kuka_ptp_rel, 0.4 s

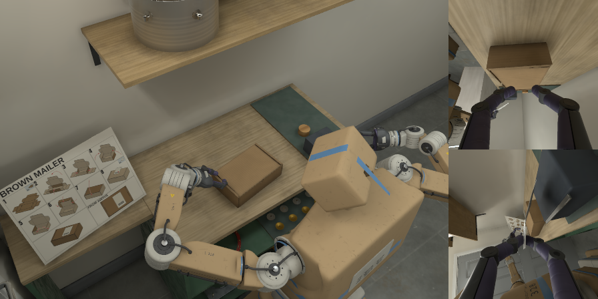R joints 122 142 -95 140 -43 46 -93, 257 -341 157, 66 73 -17, -28 2 -96, 0, tips 0 -5 145, 0 6 146. L joints 115 49 -96 101 -48 34 -16, 443 134 134, 7 -74 -67, 100 6 3, 27, tips 0 23 146, 0 -21 146. Torso joints 329. Base. Camera -240 665 1269, 51 -42 -75, -63 -78 0

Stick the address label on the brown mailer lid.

R: PTP_REL {A1 3.49, A2 -13.56, A3 -6.25, A4 -1.94, A5 4.32, A6 -9.94, A7 7.14}
R: GRIP(0.3)
R: SET_thumb({thumb_x 0.0, thumb_y -3.4, thumb_z 1.9})
R: SET_index({index_x 0.0, index_y 4.5, index_z 3.5})
L: PTP_REL {A1 -0.02, A2 -0.04, A3 -0.03, A4 -0.09, A5 0.00, A6 0.03, A7 -0.05}
L: GRIP(27.4)
